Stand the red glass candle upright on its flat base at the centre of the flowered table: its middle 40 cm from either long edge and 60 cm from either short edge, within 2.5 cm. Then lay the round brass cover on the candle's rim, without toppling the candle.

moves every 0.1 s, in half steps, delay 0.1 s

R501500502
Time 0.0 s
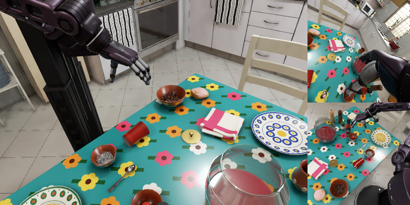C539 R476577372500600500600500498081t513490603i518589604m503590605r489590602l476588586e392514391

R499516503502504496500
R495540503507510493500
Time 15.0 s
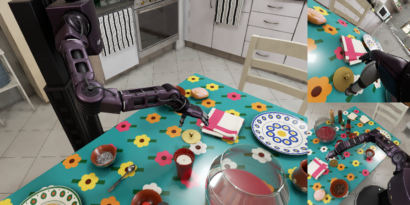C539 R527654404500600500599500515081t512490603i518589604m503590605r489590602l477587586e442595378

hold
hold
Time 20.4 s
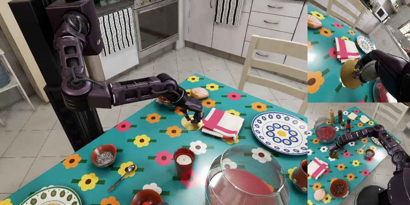C539 R523637394500600500599500515012t512528604i518552605m503552605r489547602l477549592e437586373

R468472398
R467488396
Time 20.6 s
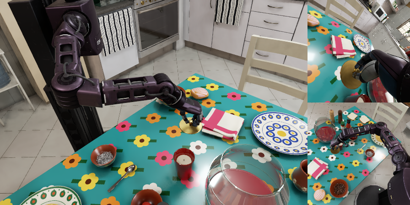C539 R520633384500600500599500515011t513528604i518551605m503552605r489547602l477548592e433581371

R469500404
R472506416
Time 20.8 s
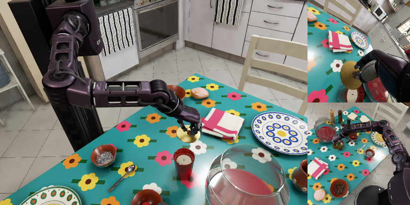C539 R517633373500600500599500515011t512528604i518551606m503552605r489546602l477548592e430578369

R477512432
R485518456
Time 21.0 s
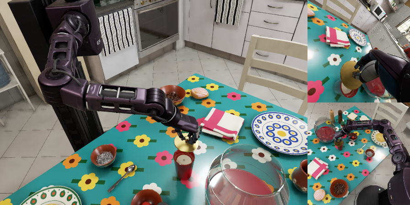C539 R515634365500600500599500515011t512528604i518551606m503552605r489546602l477548592e428576369

R492518475
R496510490
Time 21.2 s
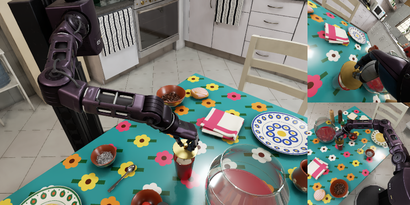C539 R513636361500600500599500515011t512528604i518551606m503552605r489546602l477548592e427576369

hold
hold
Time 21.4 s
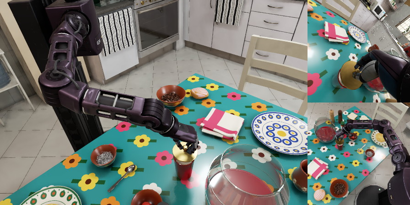C539 R513637360500600500599500515011t512528604i518551606m503552605r489546602l477548592e428577369

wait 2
Rm501495498l500499500
hold
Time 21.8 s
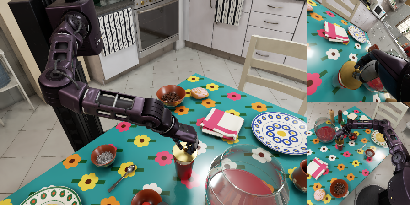C539 R513637360500600500599500515011t512528604i518551606m503552605r489546602l477548592e428577369

R500498504
hold
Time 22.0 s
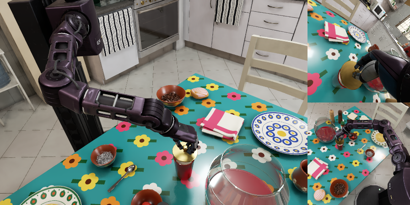C539 R513637360500600500599500515011t513528604i518551606m503552605r489546602l477547592e428577369

hold
hold
R498508504502500496500
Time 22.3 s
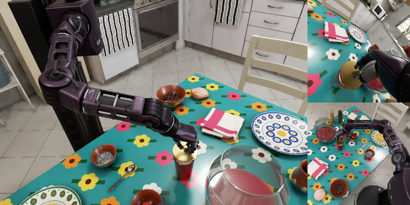C539 R513636360500600500599500515011t513528604i518551606m503552605r489546602l477547592e428577369

R497516502505500492500
R496520500504500491500
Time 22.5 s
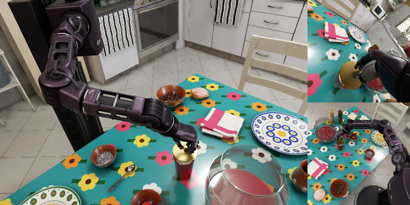C539 R513637360501600501599499515011t513528604i518551606m503552605r489546602l477547592e427577369

R496518500502500492500
R497518502501500495500
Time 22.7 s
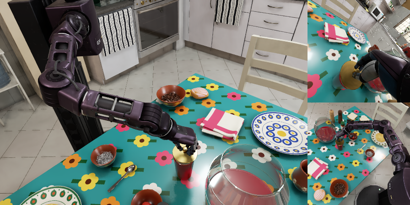C539 R513639360504600502599496515011t513528604i518551606m503552605r489546602l477547592e427578369

R498514501
R499512503
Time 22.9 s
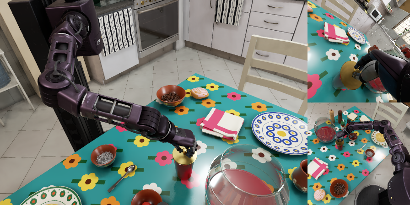C539 R513641360506600503599493515011t513528604i518551606m503552605r489546602l477547592e426578369

R499508503
hold
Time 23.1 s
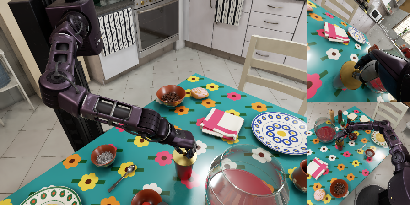C539 R513642360506600503599493515011t513528604i518551606m503552605r489546602l477547592e426579369

hold
Rt500507498i499495498m500496498
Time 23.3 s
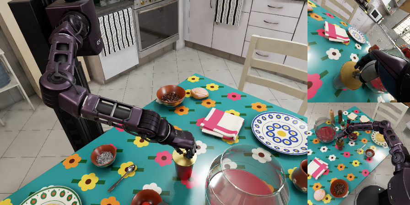C539 R513643360506600503599493515011t512528604i518551605m503552605r489546602l477547592e427579369

R499498503t500502499i500498499m500499499
Rt500499500i500501500m500501500r500501500l500501500
Rt500497500i500503500m500503500r500504500l500504500
R501496502t500495500i500505500m500505500r500506500l500506500
R501494502t500482500i500518499m500516500r500519500l500517500
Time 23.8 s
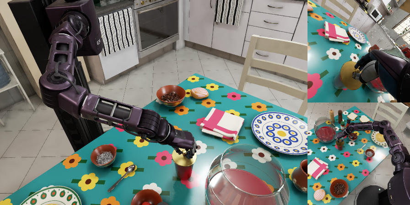C539 R512643360506600503599493515014t512526604i518552606m503554605r489547602l477548592e426579369

R499492503t500478500i500523500m500521500r500524501l499525500
R499488503i500518500l500520500
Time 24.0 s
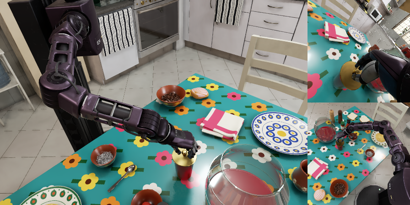C539 R513643360506600503599493515025t512521604i518558605m503559605r489554602l477554592e426579369

R499474503r500513499l501513498
R499456503
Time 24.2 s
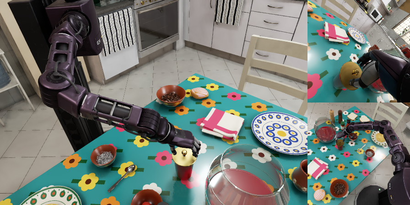C539 R512642360506600503599493515055t512506604i518574606m503573605r489570603l476573592e426578369

R492438510
R479428520
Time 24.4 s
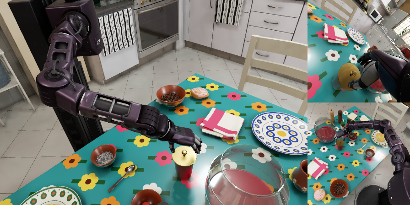C539 R513638360507600503599493515060t512504604i518576606m503576605r489575602l477576591e425576368

R464426534
R450432545
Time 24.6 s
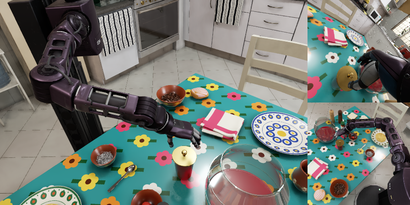C539 R511631362506600503599493515060t512503604i518576606m503576605r489576602l478576591e423571368

R446446549502500499500
R449460547
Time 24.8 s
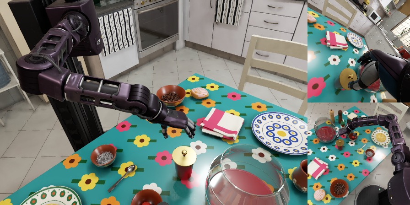C539 R506624366507600502599493515060t512503604i518576606m503576605r489576602l478576591e418562367

R458470539
R468478531
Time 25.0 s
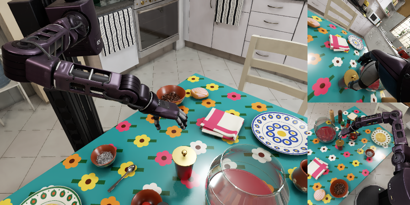C539 R501619370508600503599492515060t512503604i518576606m503576605r489576602l478576591e413554368

R482488520
hold
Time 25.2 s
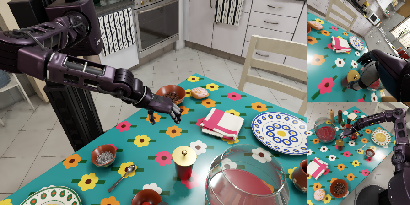C539 R497617373507600503599492515060t512503604i518576606m503576605r489576602l478576591e411549369

hold
R501498502
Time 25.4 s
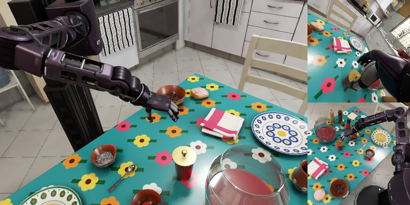C539 R496617374507600503599492515060t512503604i518576606m503576605r489576602l478576591e410548369

hold
hold
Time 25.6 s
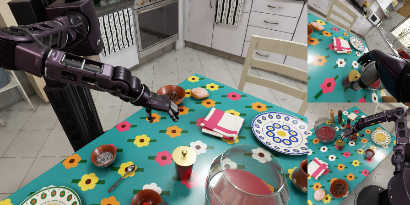C539 R496617374507600503599492515060t512503604i518576606m503576605r489576602l478576591e410548369

hold
hold
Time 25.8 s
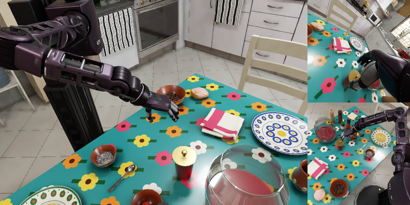C539 R496616374507600503599492515060t512503604i518576606m503576605r489576602l478576591e410548369

hold
hold
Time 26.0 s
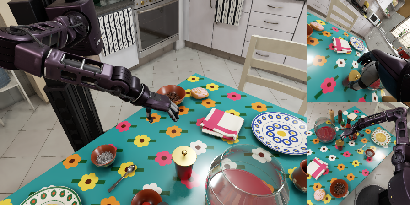C539 R496616374507600503599492515060t512503604i518576606m503576605r489576602l478576591e410548369

hold
hold
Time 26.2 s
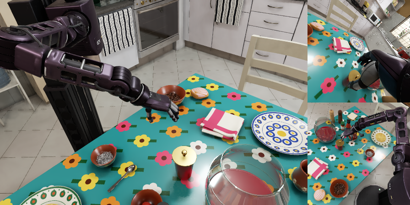C539 R496616374507600503599492515060t512503604i518576606m503576605r489576602l478576591e410548369

hold
hold
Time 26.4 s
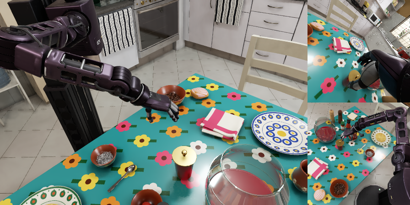C539 R496616374507600503599492515060t512503604i518576606m503576605r489576602l478576591e410548369

done
